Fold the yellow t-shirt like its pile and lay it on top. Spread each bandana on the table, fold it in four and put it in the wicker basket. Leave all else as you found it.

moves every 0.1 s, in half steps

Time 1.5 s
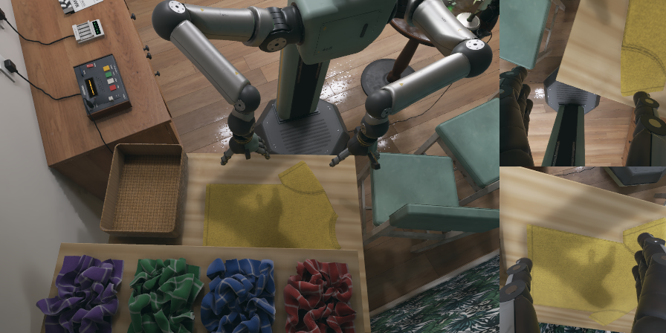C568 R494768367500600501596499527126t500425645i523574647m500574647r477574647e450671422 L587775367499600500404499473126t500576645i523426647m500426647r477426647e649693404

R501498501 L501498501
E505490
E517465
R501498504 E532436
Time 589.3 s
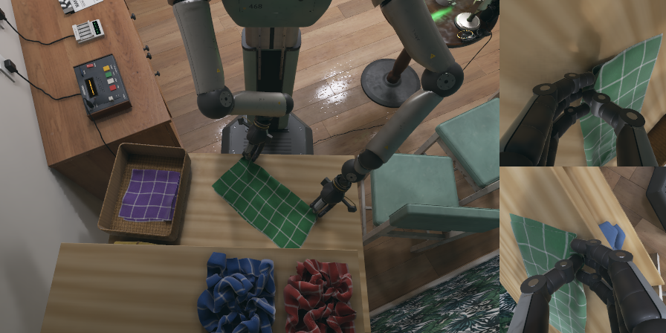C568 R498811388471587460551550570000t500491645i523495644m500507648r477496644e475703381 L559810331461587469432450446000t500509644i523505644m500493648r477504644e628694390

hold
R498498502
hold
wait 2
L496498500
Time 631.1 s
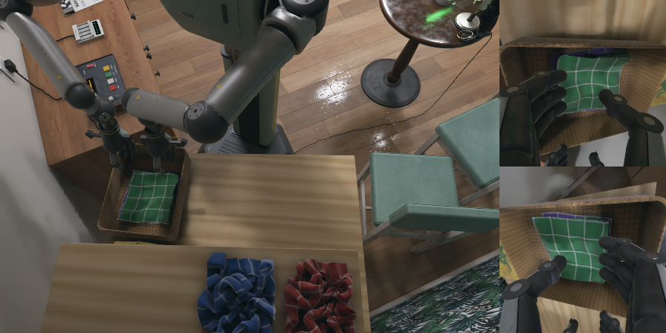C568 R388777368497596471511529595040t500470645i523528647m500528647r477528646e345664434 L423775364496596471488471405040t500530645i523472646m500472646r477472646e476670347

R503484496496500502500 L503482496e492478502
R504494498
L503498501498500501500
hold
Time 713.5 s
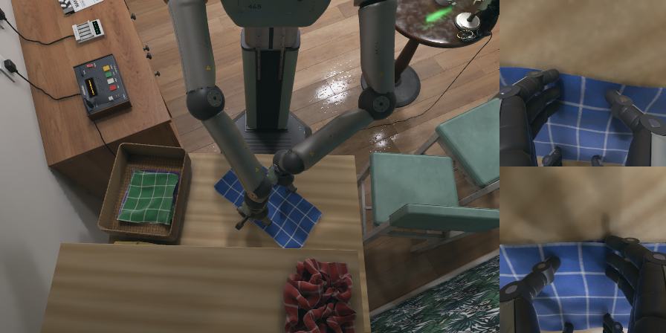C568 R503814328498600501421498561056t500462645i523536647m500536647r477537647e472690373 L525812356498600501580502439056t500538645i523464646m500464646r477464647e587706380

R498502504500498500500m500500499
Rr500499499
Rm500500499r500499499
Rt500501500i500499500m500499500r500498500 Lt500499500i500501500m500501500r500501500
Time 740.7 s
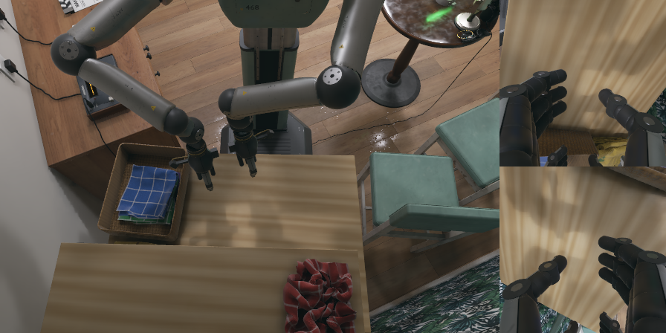C568 R463772347509595470470531590039t500471645i523528646m500528647r477528647e395665392 L498771359510595471530469410040t500530645i523472646m500472647r477472646e551665365

hold
R506492500498500500500t500498500i500502500m500502500r500502500 L506492498498502500500t500502500i500498500m500498500r500498500
R512482498494500498500t500495500i500505500m500505500r500505500 L516486494496504500500t500505500i500495500m500495500r500495500
R520472496490500496500t500492500i500508500m500508500r500508500 L524478490492504498500t500508500i500492500m500492500r500492500e508472494
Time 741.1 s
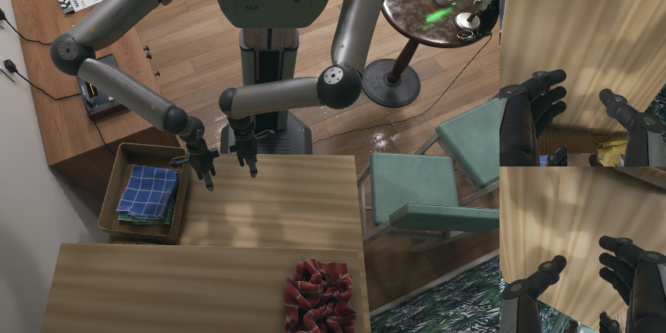C568 R464771347510594469470533590042t500469645i523529646m500529647r477529647e394665392 L499769357509595469528468410042t500531645i523470646m500471647r477471646e552664364

R524466492488500496500 L528472488490506498500e500454496
R528460488486500496500 L532466484488508498500i500496500e512452492
R534454485484500494500 L540462477486510496500
R542448481482500492500 L546458471486512496500
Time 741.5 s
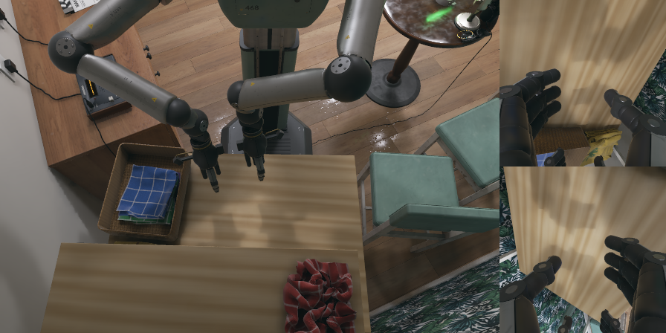C568 R470762344513590459472543586054t500463645i523535646m500535647r477536647e394664392 L506763353509591460522459412055t500537645i523464646m500464647r477464646e555655363

R544446477480500492500 L548454467484512496500
R546450477480502492500 L550456467482512496500e516438500
R548450477480504492500 L550456467482512496500e516436502
R550452475482506490500 L547454465482512496500e528448502
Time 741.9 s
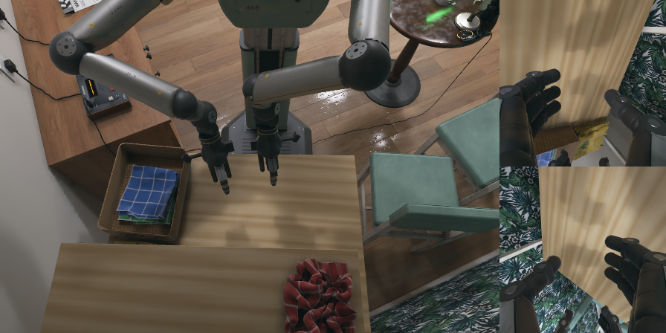C568 R480751337518582446476557579055t500463645i523536646m500536647r477536647e396662390 L516753345507585448513447416055t500537645i523464646m500464647r477464646e561642362

R552454473486508490500 L549458465484512498500
R554456469486510488500 L549458463484510500500e562476497
R556456467486512488500 L551458463482508502500e570484497
R556458469486512488500 L551460461482508504500e570478503
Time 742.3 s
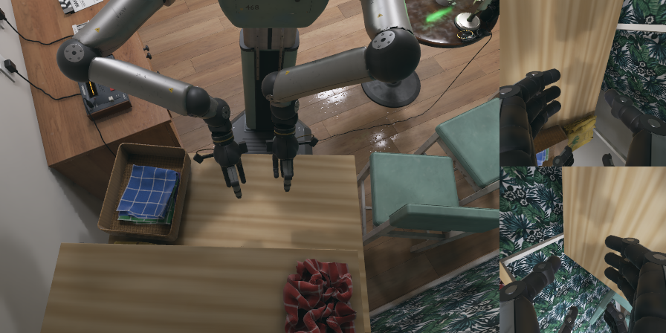C568 R491742330520574436487567573055t500463645i523536646m500536647r477536647e403662383 L526743336503578437506437423055t500537645i523464646m500464647r477464646e573636362

R555458467486510488500 L551460461484508504500e576476507
R554460467486510488500 L549460461484508502500e594496509
R553462465486510488500 L547460459484508502500e614514514
R555468463488510488500 L549466459484508504500e618518522
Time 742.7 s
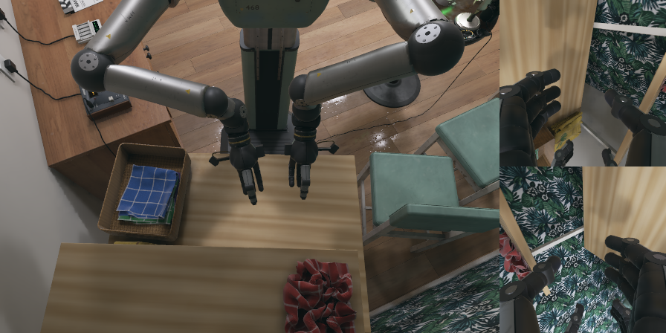C568 R503733322521565427499575566055t500463645i523536646m500536647r477536647e412662377 L537735326497569428503428431055t500537645i523464646m500464647r477464646e593634364

R557470461488510488500 L547466455482510504500e623522532
R555472461488510490500 L543470455482510504500e623532540
R551476461490508490500 L541472453484508504500e613532548
R551478459492506488500 L537474451488506508500e599532550
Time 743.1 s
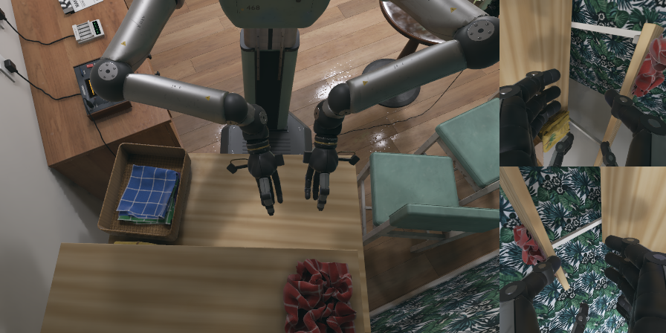C568 R515727312520557420510580560055t500463645i523536646m500536647r477536647e423664371 L547728315490560420502420440055t500537645i523464646m500464647r477464646e619639372

R549478457494506488500 L531474446490504514500e587536553
R545482457496506490500 L527478446492502516500e569544545
R541486459496504492500 L525482448492500514500e545534535
R535488465496504492500 L519486454494502512500
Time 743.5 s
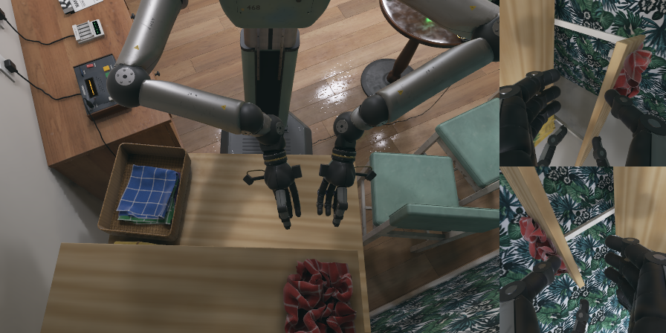C568 R526724302520553418519581556055t500463645i523536646m500536647r477536647e432664367 L554723303484553417509417445055t500537645i523464646m500464647r477464646e634647382

R526488472496502492500 L511488462496502510500
R518492480498502494500 L508490472496500508500
R512494486498502496500 L504494484
R506496494 L502496492498500502500
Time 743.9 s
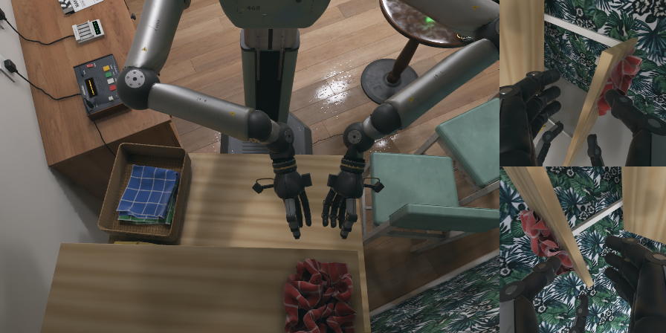C568 R531723296521550416523581554055t500463645i523536646m500536647r477536647e437664366 L557722295481551416514416447055t500537645i523464646m500464647r477464646e636648384

hold
hold
hold
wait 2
L496500504
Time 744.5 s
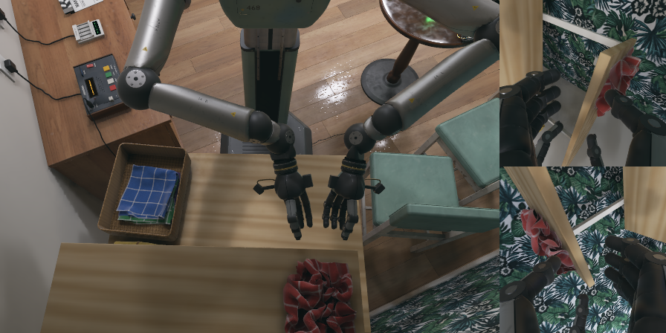C568 R531722296521550416524581554055t500463645i523536646m500536647r477536647e438664366 L557721295481550415514416447055t500537645i523464646m500464647r477464646e636648384

R496498504 L494500504
R494498504 L494498504
hold
R498498502
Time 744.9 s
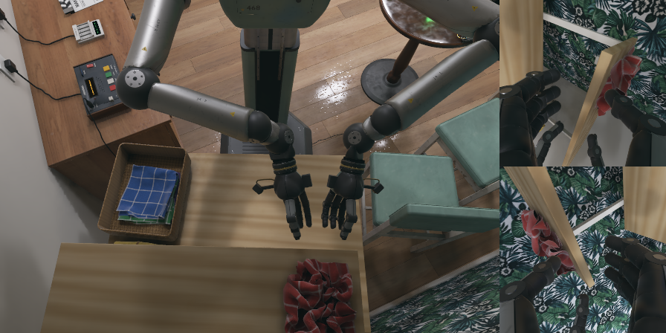C568 R530722296521550416524581554055t500463645i523536646m500536647r477536647e437664366 L556722295481550415514416447055t500537645i523464646m500464647r477464646e635648384

hold
R498498500 L498498498
R498496494 L498496492
R498494486 L500496484
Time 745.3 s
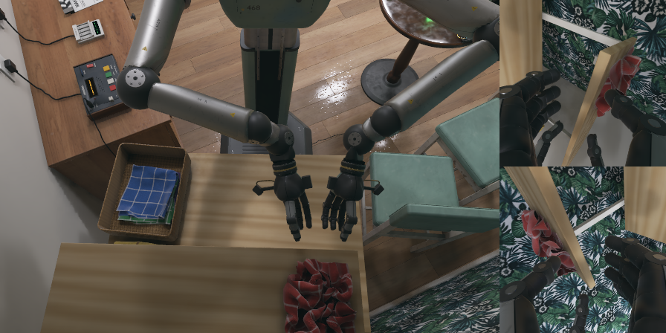C568 R530722295521550416523581554055t500463645i523536646m500536647r477536647e437664366 L556721294481550415514416447055t500537645i523464646m500464647r477464646e635648383

R500492478 L500496474
R498492472 L499498466
R498492468 L499498464
R498496468 L497498464e478496482
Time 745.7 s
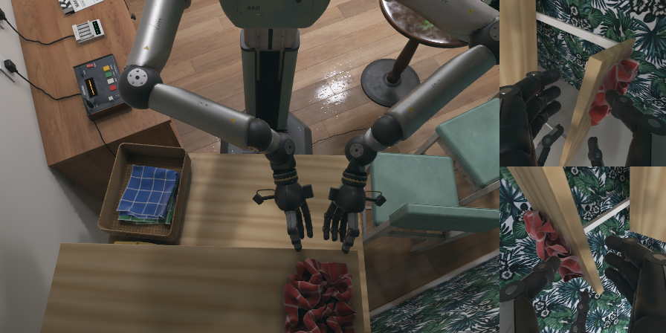C568 R530721288521550416523581554055t500463645i523536646m500536647r477536647e439663365 L556721286481550416514416447055t500537645i523464646m500464647r477464646e632649381

R498498470e514490496 L497498464
R498500470 L495500464
R498500470 L498504468
R498504476 L498508472
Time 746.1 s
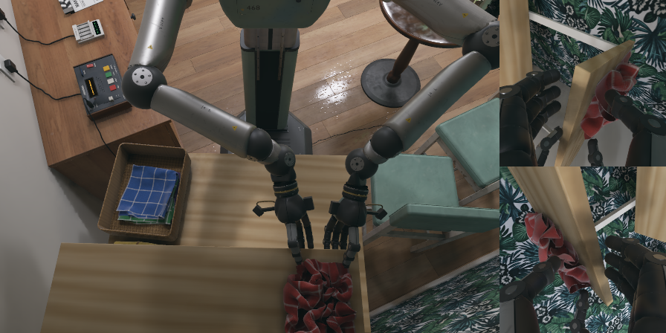C568 R530722281521550416523581554055t500463645i523536646m500536647r477537646e442661365 L556723278481550416514416447055t500537645i523464646m500464647r477464646e628648377

R498502482 L498506480
R496500486 L496502488
Rr500496500
Rr500495500
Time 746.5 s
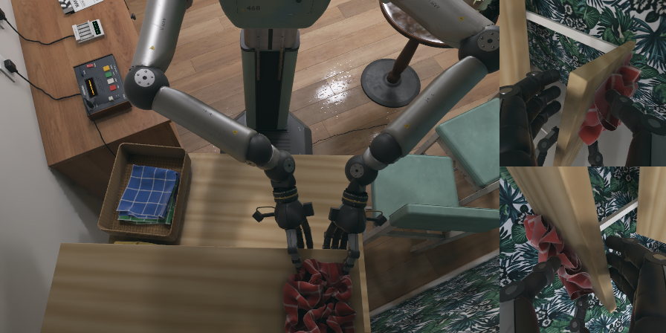C568 R530723278521550416523581554055t500463645i523536646m500536647r477539647e443661365 L556724275481550416514416447055t500537645i523464646m500464647r477464646e626649376

Rr500495500
Rr500494499
hold
Rr500494499
Rr500493499 L500498502
hold
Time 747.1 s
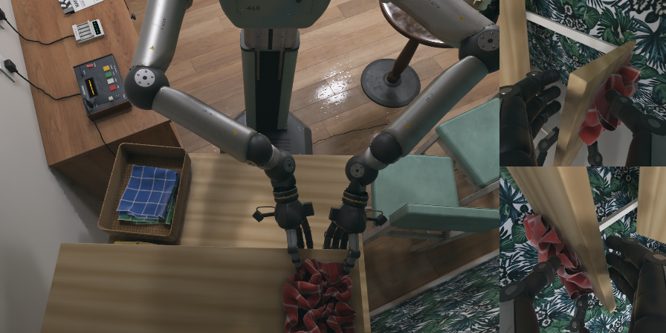C568 R530723278521550416523581554055t500463645i523536646m500536647r477538647e443661365 L556723275481550416514416447055t500537645i523464646m500464647r477464646e626649376

Rr500493499
hold
Rr500492499
hold
R498500504r500491499
R498504504 L498500504
R498510504 L498506504
